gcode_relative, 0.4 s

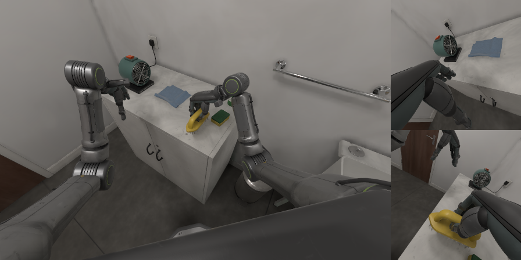R 614 -116 110, -5 19 -98, 70 70 10, 1, tips 18 46 148, 25 67 150, 5 63 147, -15 59 145, -33 68 130. L 692 197 167, 0 0 -100, -100 0 0, 114, tips 18 13 147, 25 -124 148, 5 -124 149, -15 -125 145, -33 -123 122. Camera 133 -15 611, 63 -13 -77, -20 -98 0

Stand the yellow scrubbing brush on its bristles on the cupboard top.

T1 G91 G1 X-26.6 Y-31.3 Z-32.2 A0.0 B0.0 C0.0 S0.0
T2 G91 G1 X-0.2 Y-0.9 Z0.3
